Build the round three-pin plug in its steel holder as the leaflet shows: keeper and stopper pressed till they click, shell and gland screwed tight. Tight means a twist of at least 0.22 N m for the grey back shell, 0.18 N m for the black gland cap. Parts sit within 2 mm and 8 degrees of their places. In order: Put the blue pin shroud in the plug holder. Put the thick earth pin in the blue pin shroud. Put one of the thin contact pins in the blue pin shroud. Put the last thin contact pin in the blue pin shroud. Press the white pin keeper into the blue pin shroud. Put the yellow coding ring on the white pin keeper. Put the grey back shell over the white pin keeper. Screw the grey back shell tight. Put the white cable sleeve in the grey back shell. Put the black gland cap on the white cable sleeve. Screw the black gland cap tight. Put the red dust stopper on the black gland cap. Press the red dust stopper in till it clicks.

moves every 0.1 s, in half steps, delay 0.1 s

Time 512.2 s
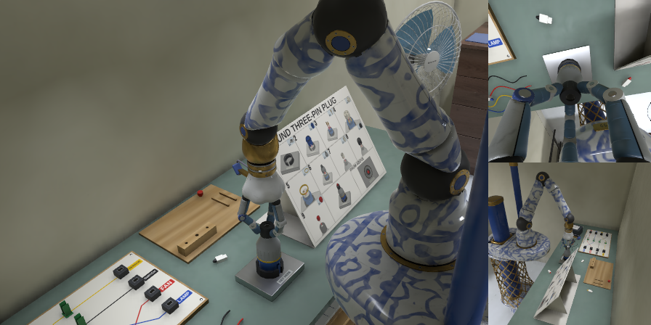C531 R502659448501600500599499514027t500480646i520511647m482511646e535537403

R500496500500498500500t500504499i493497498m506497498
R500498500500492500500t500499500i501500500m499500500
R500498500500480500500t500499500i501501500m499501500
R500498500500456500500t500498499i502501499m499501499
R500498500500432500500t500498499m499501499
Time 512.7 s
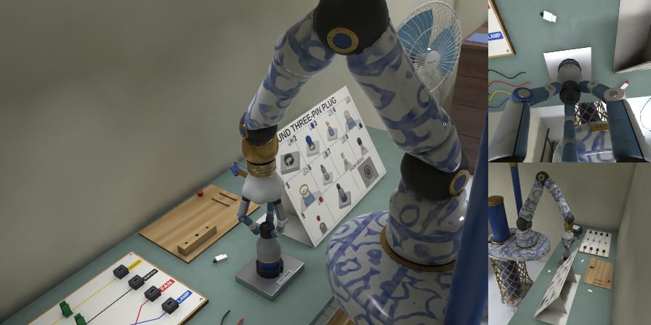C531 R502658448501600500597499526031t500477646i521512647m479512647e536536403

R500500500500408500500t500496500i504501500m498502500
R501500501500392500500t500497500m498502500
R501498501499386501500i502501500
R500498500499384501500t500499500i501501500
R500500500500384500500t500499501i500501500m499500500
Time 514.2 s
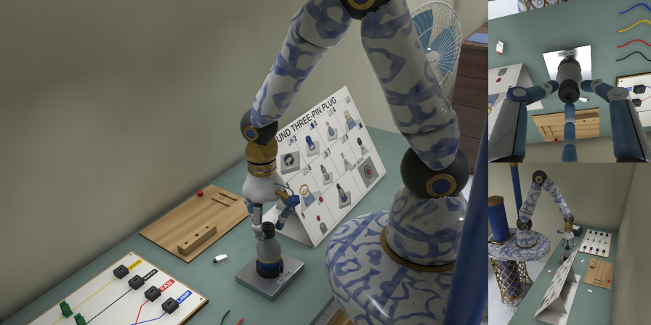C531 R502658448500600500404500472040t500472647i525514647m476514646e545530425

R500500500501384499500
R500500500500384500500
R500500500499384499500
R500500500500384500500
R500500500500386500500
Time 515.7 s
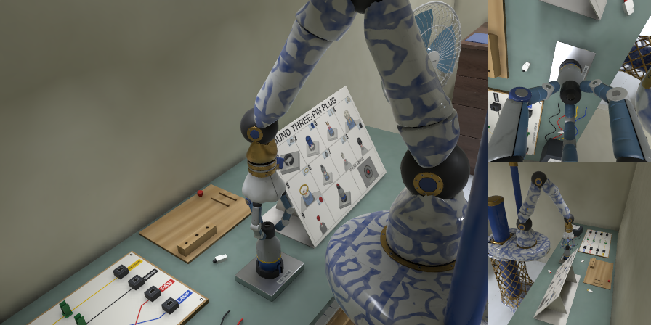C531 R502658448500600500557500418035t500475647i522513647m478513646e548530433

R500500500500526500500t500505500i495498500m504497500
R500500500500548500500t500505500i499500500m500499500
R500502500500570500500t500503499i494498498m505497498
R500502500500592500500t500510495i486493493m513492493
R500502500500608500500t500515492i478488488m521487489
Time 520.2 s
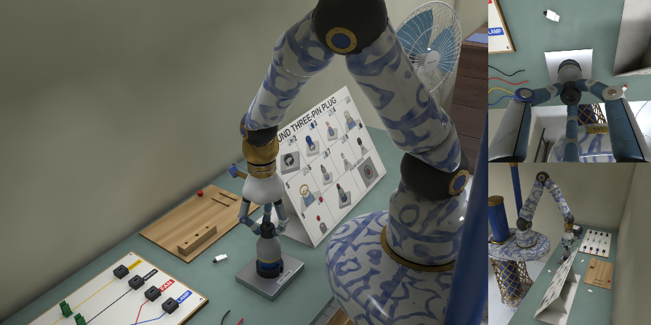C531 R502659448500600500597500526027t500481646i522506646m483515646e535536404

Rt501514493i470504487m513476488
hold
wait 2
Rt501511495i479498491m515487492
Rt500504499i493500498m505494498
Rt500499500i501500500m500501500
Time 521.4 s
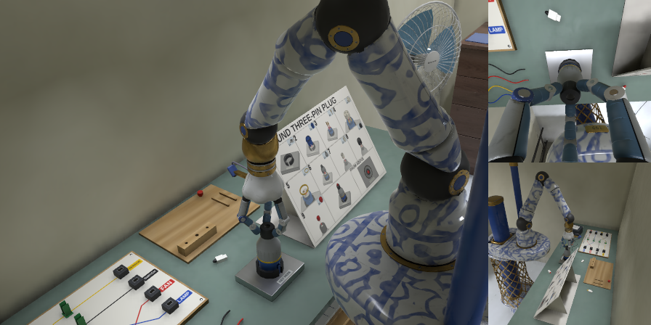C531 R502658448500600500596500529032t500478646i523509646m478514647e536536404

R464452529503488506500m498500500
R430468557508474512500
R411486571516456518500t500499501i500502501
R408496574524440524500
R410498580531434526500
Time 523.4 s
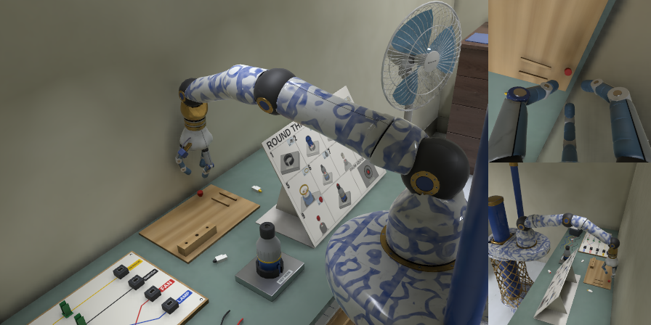C531 R455673533493599508431489572042t500472647i525515647m475515647e513591470

R497534500501498501500
R497512500
hold
R500498500
hold
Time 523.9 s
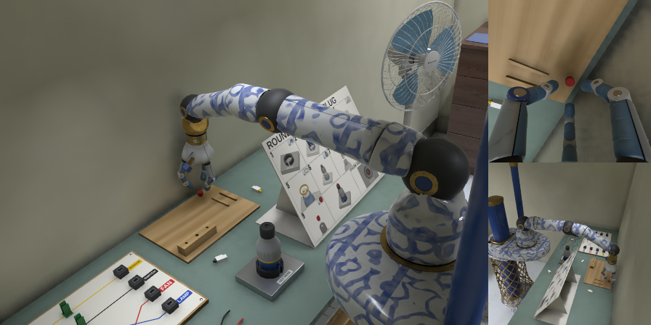C531 R455682534493600507428490569042t500472647i525515647m475515647e513599472

hold
hold
R497510497t500506500i495497500m505497500
R495522494499498501500
R495528494t500506500i495497500m505497500
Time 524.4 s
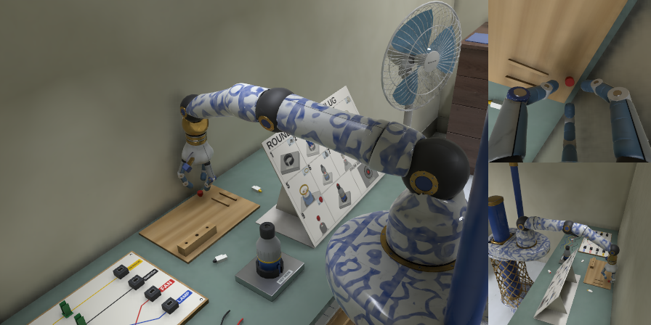C531 R454683534493600507428490569040t500473647i524514647m476514647e512599472

R497526497t500506500i495497500m505497500
R499518499t500506500i495497500m505497500
R500512500t500506500i495497500m505497500
Rt500506500i495497500m505497500
Rt500506500i495497500m505497500
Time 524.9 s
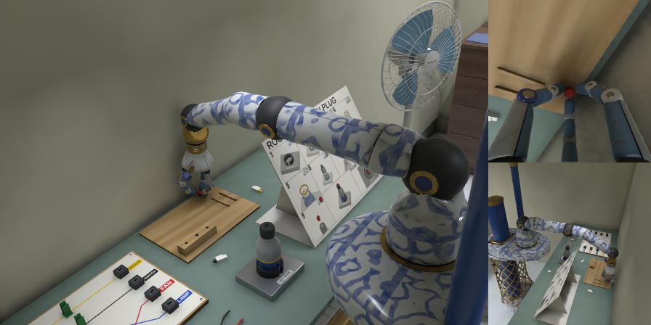C531 R454689533493600506427490568021t500483647i517510647m483510647e512604472

Rt500506500i495497500m505497500
Rt500502499i497498499m503498499
Rt500505497i493496496m507496496
Rt500508495i489493493m511494493
R501496499t500510495i488493493m512493493
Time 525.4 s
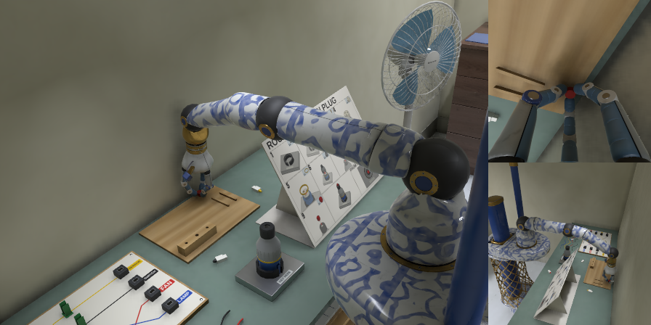C531 R454689533493600506427490568014t500486647i514508648m486508648e512604472

R501474499
R500446500m511494494
R501414499500496500500
R503392497500494500500
R509382486499492499500
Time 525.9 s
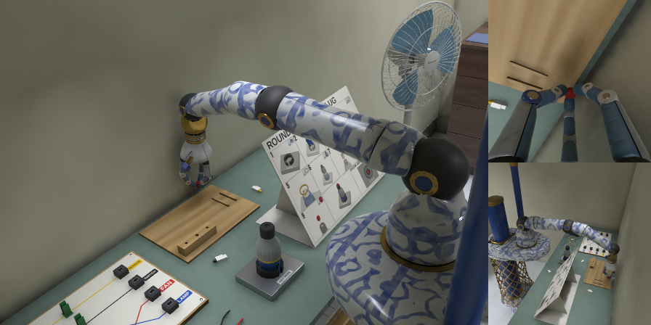C531 R454678533492599506427490567013t500487647i513508647m487507647e513595471

R517386471499490499500
R533400447500488500500
R544418423499488499500
R553446407500488497500e533382423
R558472397500488497500e539398420
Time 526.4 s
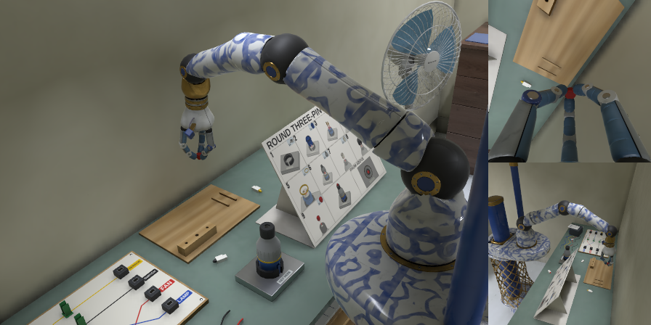C531 R460649522491599506421489560013t500487647i513508647m487507647e518565460

R563488390499488499500e545412428
R564496392497486497500
R564498392497488497500
R563500390497488497500
R563500390499488499500
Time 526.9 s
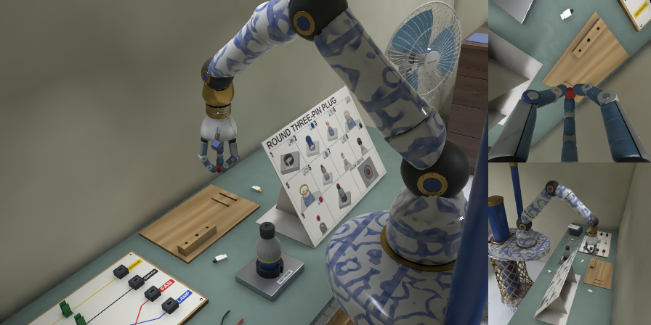C531 R476645493490599505414489550013t500487647i513508647m487507647e532540440

R564502392499488499500
R564502392497488497500
R563500393497488497500
R561500394500490497500
R557504401500492497500t500508496m512495494
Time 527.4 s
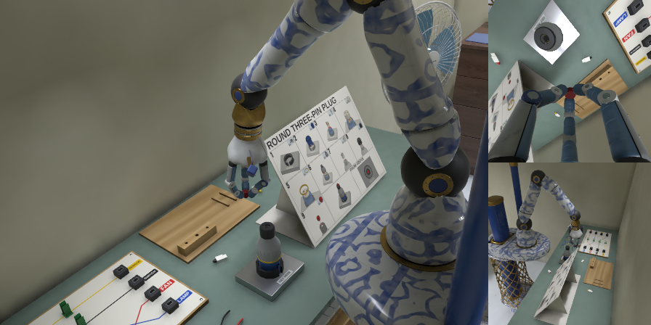C531 R493645463490599504409489540013t500487647i513508647m487507647e550528427

R539522433
R519536467
R505526488
R502508496
hold
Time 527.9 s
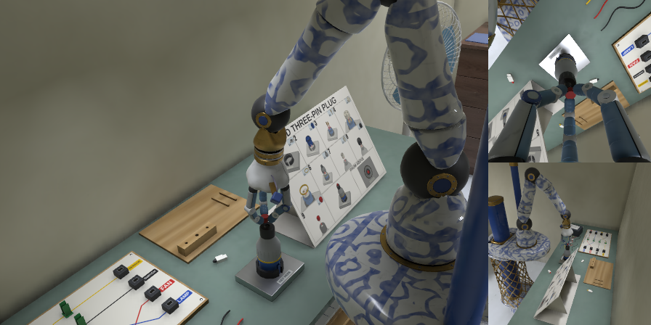C531 R502651448491599504408490537013t500487647i513508647m487508647e556526423

hold
hold
hold
hold
R503506500497500500500
R503512500496500498500
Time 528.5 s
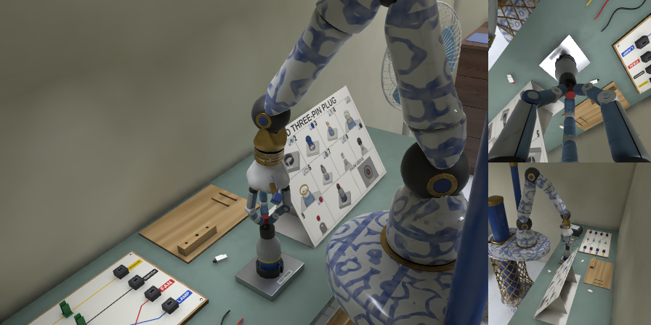C531 R502651448491600504408490537013t500487647i513508647m487508647e556526423

R503512500
R501508499
R500506500
R500506500
hold
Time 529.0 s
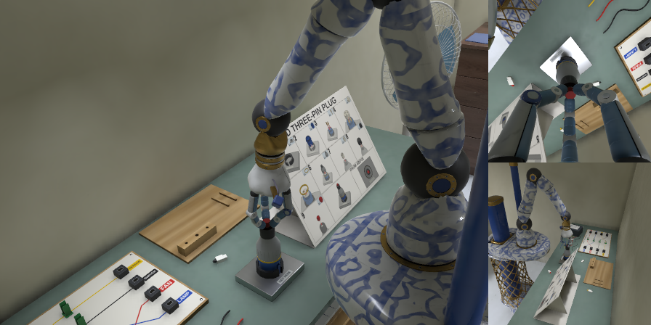C531 R503654448492600502408492537013t500487647i513508647m487508647e553527424

hold
hold
R499500501500494500500t500504498i494496497m506497497
R499500501500490500500t500501500i499500500m501500500
R500500500t500499500i501501500m499501500
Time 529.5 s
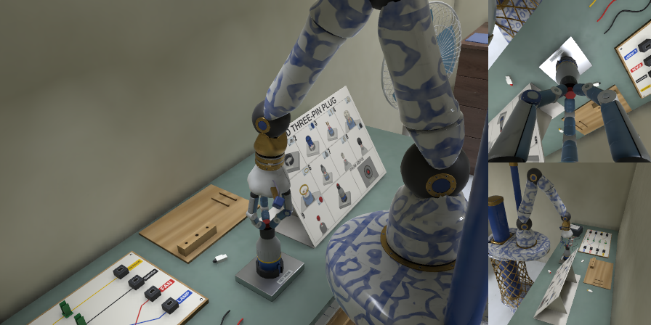C531 R503654448492600502407492534013t500487647i513508647m486508647e553527424

R500498500500498500500t500498500i501501500m499501500
R500496500t500498499i502501499m498501499
R500492500t500497500i502501500m498501500
R501488501t500497500i503502500m497502500
R501488501500500497500t500496500i502501500m499501500
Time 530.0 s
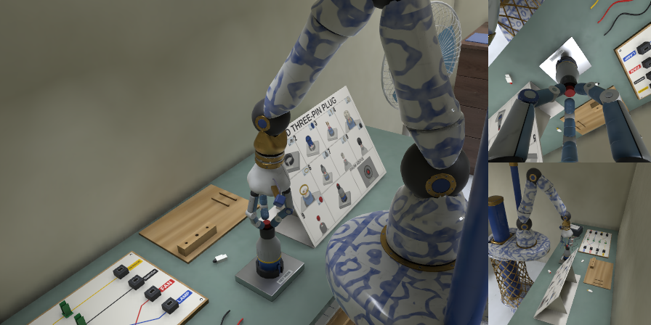C531 R503653448492600501406492533019t500484647i516509647m484509647e554527424

R499490501498500491500
R496492501497500484500
R496494501496500487500
hold
hold
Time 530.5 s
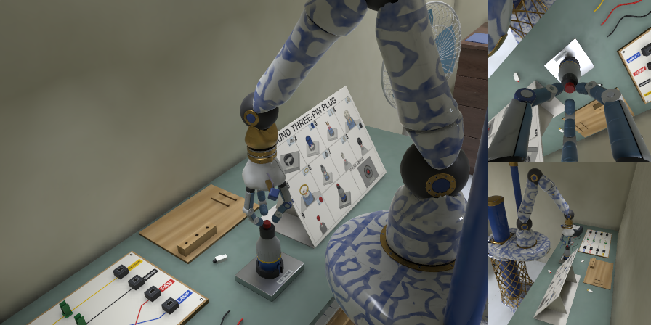C531 R502650448500600499406500533024t500480646i517510647m483510647e552527424

hold
Rt500503500i497498500m502498500
Rt500505500i495497500m504497500
Rm504497500
Rt500505500i495497500m505497500
Rt500505500i495497500m505498500
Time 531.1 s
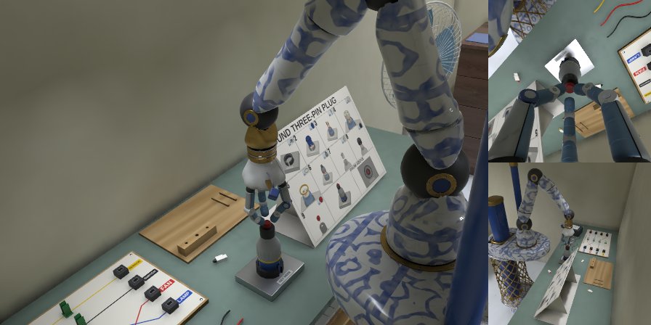C531 R502650448500600499406500533015t500485646i513508647m486508647e552528424

Rt500505500i495497500m505498500
Rt500505500i495497499m505497500
Rt500505500i495497499m505497500
Rt500505500i495497500m505497500
Rt500501499i498499499m502499498
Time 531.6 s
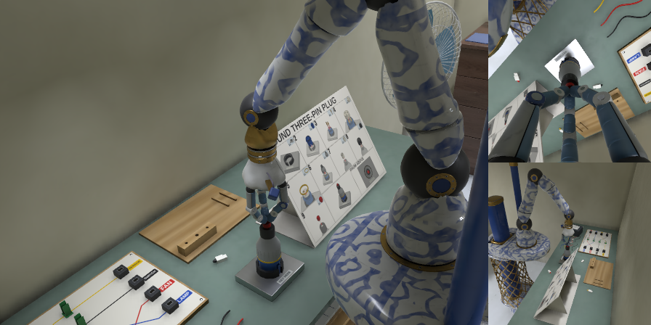C531 R502650448500600499406500533001t500492647i507504647m492504647e552528424

R500500500t500504498i494496497m506496497
R500506500t500505497i493496496m507496496
R497512500i494496497
R497514500t500505498
R500518500
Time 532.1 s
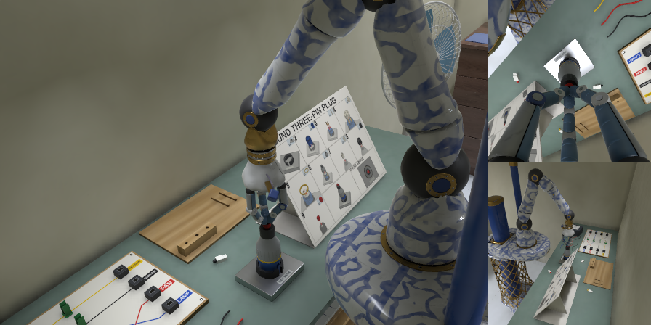C531 R502651448500600499406500533000t500492647i506503647m493503647e551528424

R501524499501500499500
R501526499
Rt500508497i491496496m509496496
hold
R500518500
R500508500
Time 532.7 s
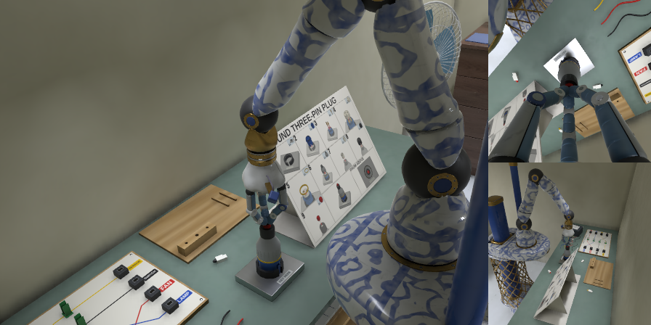C531 R502652448500600500406500533000t500492647i506503646m493503646e550528424

R500500500
R500492500
R500492500t500508496i490495495m510495495
Rt500509495i489494493m511494493
Ri488493493m512493493
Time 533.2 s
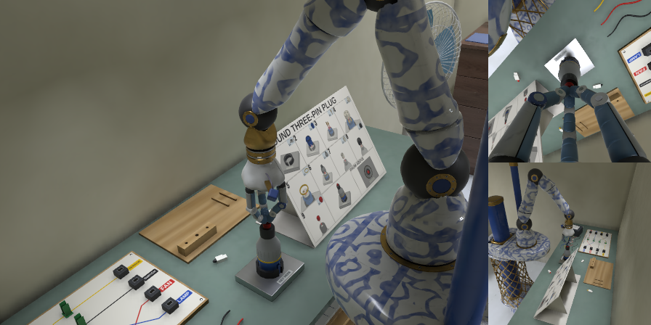C531 R502651448500600500406500533000t500493647i506503647m494503647e552528424

Rt500510495i487492492m513493492
R500496500t500510495
R500480500t500502497i495497495m505497495
R500462500t500486500i511506499m490506499
R503444500500504500500t500477500i522513500m479513500
R503434500500506500500t500480500i522513501m479513501
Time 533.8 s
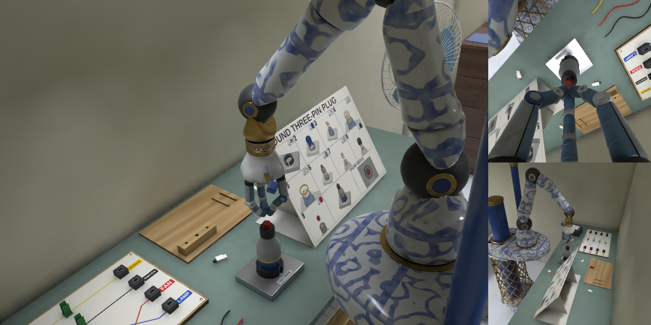C531 R502645448500600500406500533006t500487646i509505646m491505646e555527423

R500442500500506500500t500485500
R500458500
R499478501499502499500
hold
R500500500
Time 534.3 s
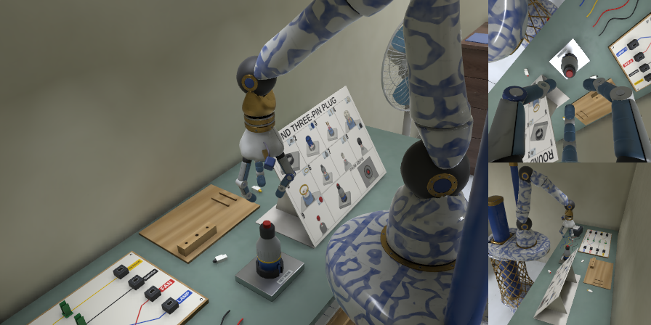C531 R502633448500600500407500537049t500467647i528516647m472516647e565524422

hold
hold
hold
hold
hold
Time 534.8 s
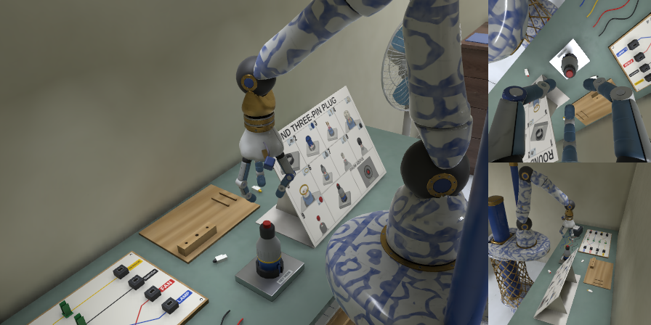C531 R502633448500600500407500537050t500467647i529516647m472516647e565524422

hold
hold
hold
hold
hold
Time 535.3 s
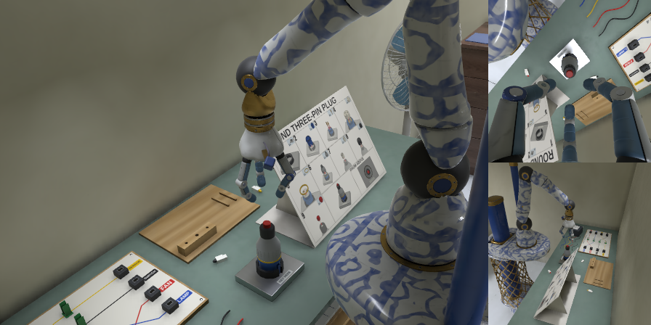C531 R502633448500600500407500537050t500467647i529516647m472516647e565524422

done
